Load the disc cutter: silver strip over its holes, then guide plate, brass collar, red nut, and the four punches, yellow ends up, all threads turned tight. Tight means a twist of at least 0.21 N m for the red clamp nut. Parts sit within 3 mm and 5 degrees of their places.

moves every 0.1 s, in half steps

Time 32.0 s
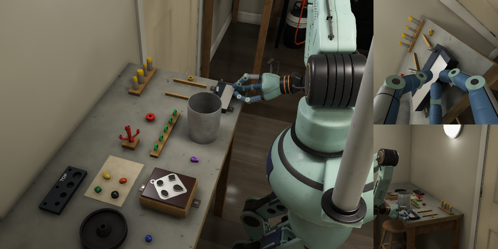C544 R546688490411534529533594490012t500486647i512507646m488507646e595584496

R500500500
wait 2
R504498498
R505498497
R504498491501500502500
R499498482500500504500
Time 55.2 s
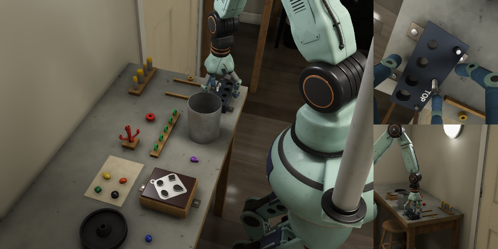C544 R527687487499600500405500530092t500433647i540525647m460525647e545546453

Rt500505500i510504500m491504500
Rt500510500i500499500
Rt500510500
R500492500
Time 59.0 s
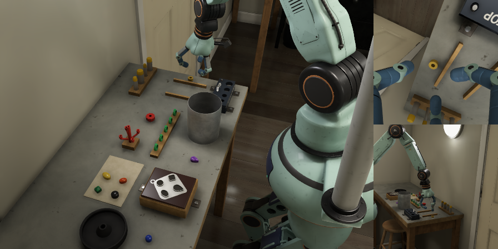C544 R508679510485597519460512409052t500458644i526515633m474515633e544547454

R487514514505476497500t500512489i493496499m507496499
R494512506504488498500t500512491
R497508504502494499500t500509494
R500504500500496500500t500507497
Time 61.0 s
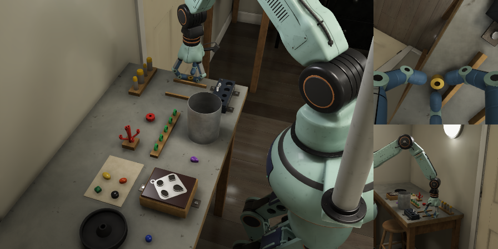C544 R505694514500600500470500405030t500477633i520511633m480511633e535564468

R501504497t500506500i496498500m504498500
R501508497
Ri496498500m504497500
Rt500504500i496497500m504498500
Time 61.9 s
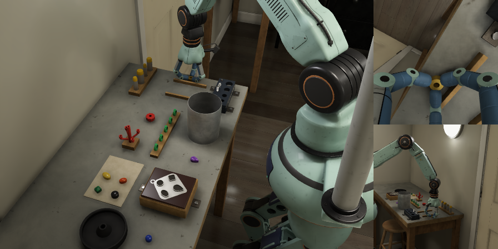C544 R505695514500600500470500405016t500484633i514508633m486508633e535565468

R500482500t500507495i491495493m509495493
R503460496501504502500
R517438481508518507500t500505497
R533428461513532511500m508495495
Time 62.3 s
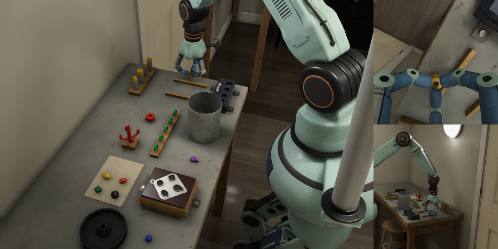C544 R507687512498600503464502407014t500485632i513507632m487507632e538557463

R551440440509544511500
R563460424500552504500
R567478419491552496500
R566490420486548492500
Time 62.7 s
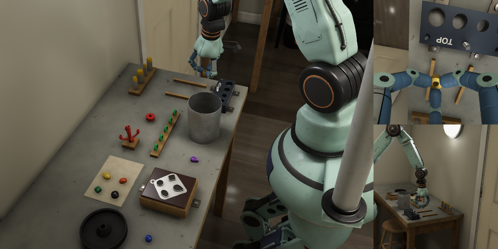C544 R519677497496600506434502425014t500485632i513507632m487507632e548543451

R554502436486536492500
R536512457490522494500
R518516479
R506514494499504498500
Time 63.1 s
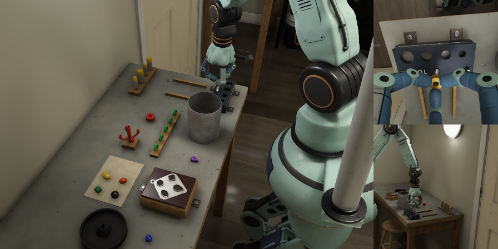C544 R528679487500600500421500439014t500485632i513507632m487507632e550541448

R500508500
hold
hold
R500500500
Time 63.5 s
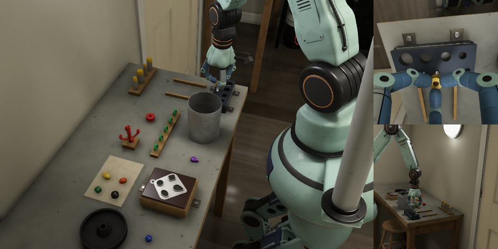C544 R528680487500600500420500440014t500485632i513507632m487507632e549542449

R499502498503498496500
R496504497506498494500
R496506497
R497510499
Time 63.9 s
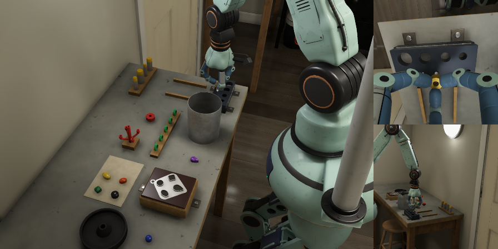C544 R528681486503600503421504439014t500485632i513507632m487507632e548542448

R500512500
R500512500
R500510500
R500510500
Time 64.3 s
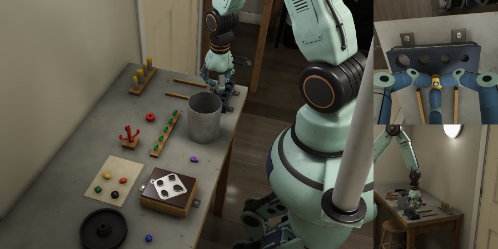C544 R527683487503600503421504439014t500485632i513507632m487507632e547544450

R500510500
R500512500i493495495m508495494
R500512500
R500508500
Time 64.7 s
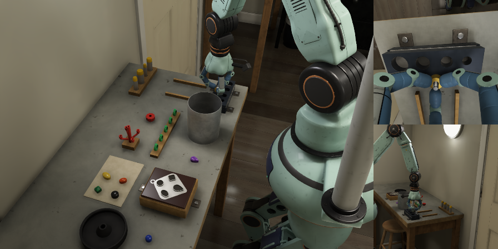C544 R527686487503600503421504439014t500485632i513507632m487507632e545545451

R500500500
hold
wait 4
Rt500505498i494495496m507495495
Rt500502499i497498498m503498498
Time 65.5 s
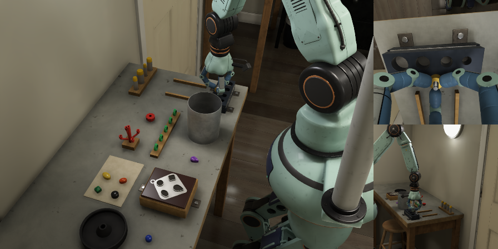C544 R527685487503600503421504439014t500485632i513507632m487507632e545545451

Rt500499500i501500500m499500500
Rt500497500i502502500m498502500
Rt500495500i504503500m496503500
Rt500487501i511507500m489507500
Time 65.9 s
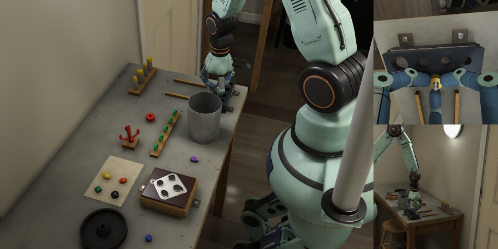C544 R527686487503600503421504439018t500482632i515508632m485508632e545545451

hold
Ri508505501m492505501
hold
hold
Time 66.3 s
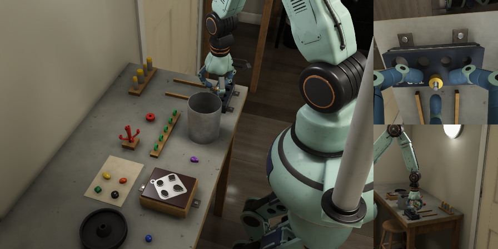C544 R527686487503600503421504439041t500471633i524514633m475514633e545545451

hold
R500486500
R500466500
R493444495502498504500
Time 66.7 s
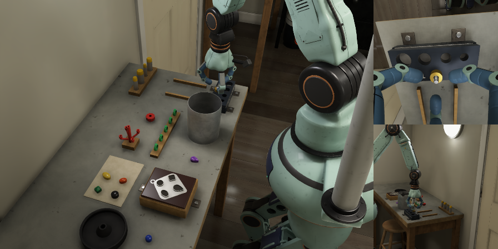C544 R527680487502600503421504439042t500471633i525514633m475514633e547543449

R483426489506496506500
R461426476512492514500
R438436461518488524500
R421452452518486524500
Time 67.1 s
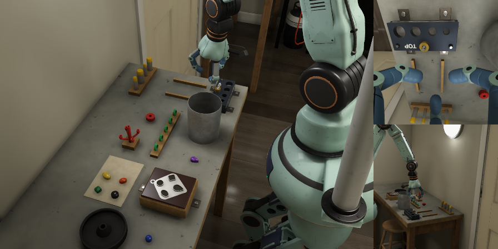C544 R517665480489598513425500434042t500471633i525514633m475514633e555534434

R413472450512486521500
R406486449507484517500
R405496447501484511500
R405506447499484507500
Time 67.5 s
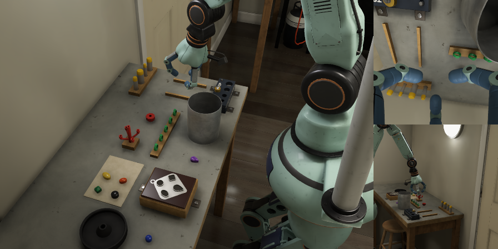C544 R496662469477596516433497426042t500471633i525514633m475514633e554533428

R403514448497486504500
R407532451496486500500
R419550456494488497500
R441558468494490494500
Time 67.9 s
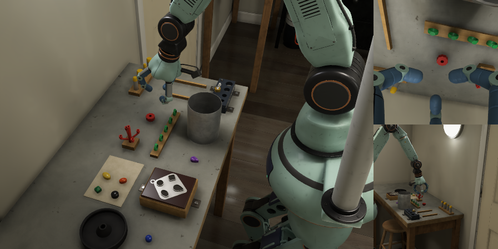C544 R478670459478597511441495420042t500471633i525514633m475514633e541539429

R467556482496494493500
R487542493498496496500
R497524499497498499500
R500510500
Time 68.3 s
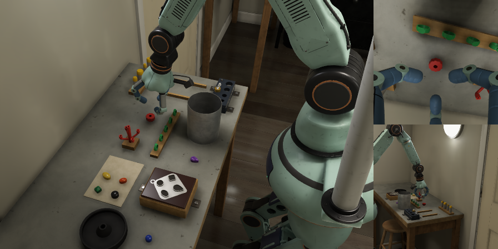C544 R475678457480598509443496418042t500471633i525514633m475514633e532545432

hold
hold
R496508502499500494500
R493516504495500487500
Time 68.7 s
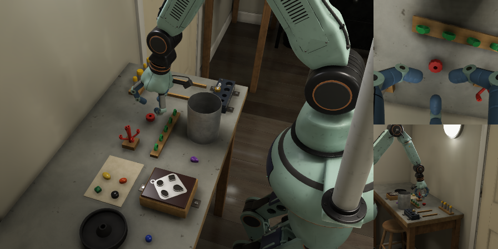C544 R475679457483598508442497418042t500471633i525514633m475514633e531546432

R487526505491500480500
R483534507489500476500
R487546505491500480500
R491554505495500487500
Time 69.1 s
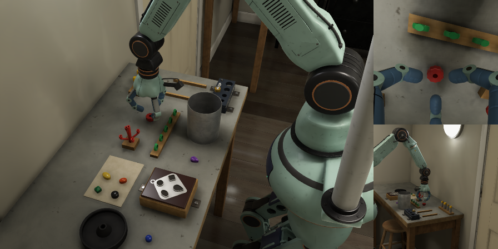C544 R472688458499600501442500418042t500471633i525514633m475514633e522555436

R496546502
R500532500
R500516500
hold
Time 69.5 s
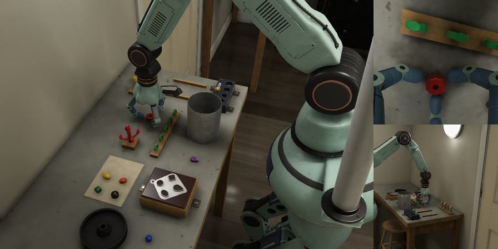C544 R472694459500600501442500418042t500471633i525514633m475514633e518560438

R500500500
hold
Rt500508500i496497500m505497500
R500502500499498498500
R500504500i495497500
R500504500t500503500i495497500m505497500
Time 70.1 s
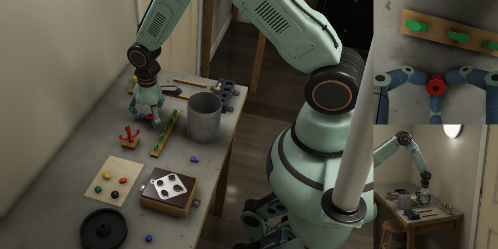C544 R472694458501600500443501418030t500479633i521512633m479512633e517561438

Rt500502500i495498500m505497500
Rt500502500i495498500
Rt500499499i498499499m502499499
Rt500502497i495497496m505497496
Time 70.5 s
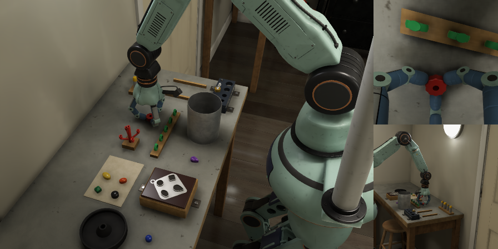C544 R472694458501600500443501418026t500479633i518510633m481510633e517561438

Rt500505496i492495494m508495494
R500498500t500506496i491495494m509495494
R500482500i492496495
R502462499501498502500
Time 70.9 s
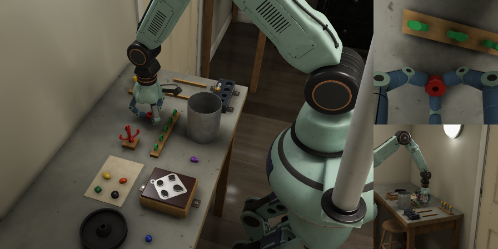C544 R472692458500600500443501418024t500480632i518509632m482509632e518560438

R508436502502492508500
R516418507505486513500t500503498i493497496m507497496
R536412516511482519500t500502499i495498497m505498497
R555418525515480524500
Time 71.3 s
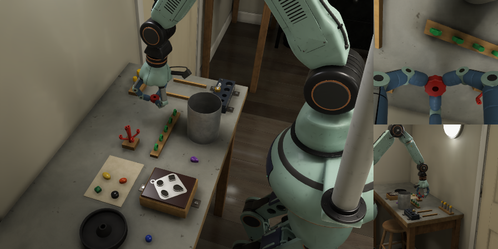C544 R477674461488599506453499412025t500479632i518509632m482510632e531547434

R570430532519476522500m505497497
R583448539519474514500
R589464542516472505500
R590476544512472493500t500504498i494497497m506497496
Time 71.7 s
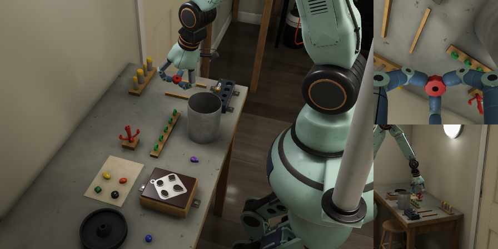C544 R495664470477596514471507405025t500479632i518509632m482509632e550535430

R593488549509472488500i493497496m507496496
R593496549505472484500t500505498i492496496m508496496
R592508547496472477500m508496496
R589522549486474471500
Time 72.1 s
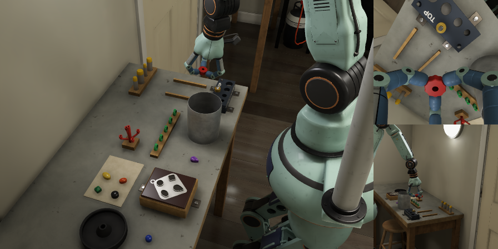C544 R516664480487599511493510401024t500479632i517509632m482509632e557532431

R577546544483476473500
R560564535484480479500
R538562520491486487500
R516550509496492493500
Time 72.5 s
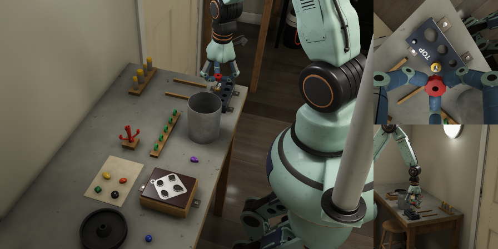C544 R527676486499600500507500400024t500479632i517509632m482509632e552539445

R505534502
R500520500
R500508500500500500500
hold
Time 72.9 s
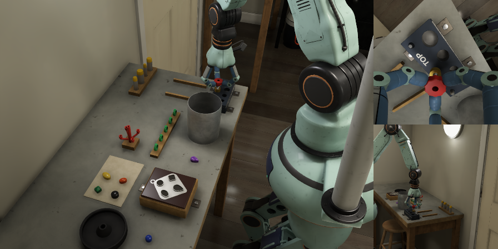C544 R528680486500600500507500400024t500479632i517509632m482509632e549542449

hold
hold
R497504499
R497508499503500501500
R499510498504500500500
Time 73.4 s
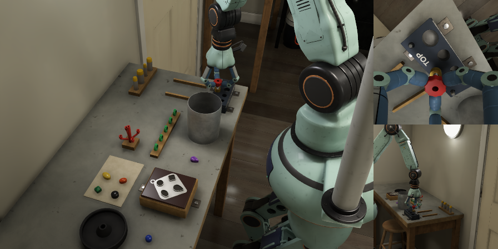C544 R527681486499600501507501400024t500479632i517509632m482509632e549542449

R500510500
R500512500
R500512500t500504498i494496496m506496496
Rt500503498i496497497m505497497
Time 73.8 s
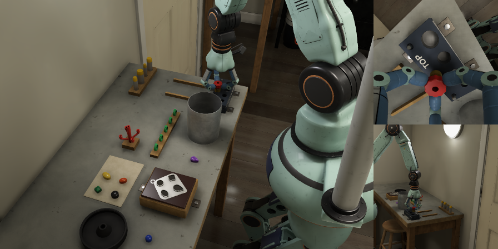C544 R527683486500600502507502400024t500479632i518509631m483509631e547543450

R500498500i494497497m506496497
Rt500504498i494497497
hold
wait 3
R500500500500516500500t500503499i495497498m505497498
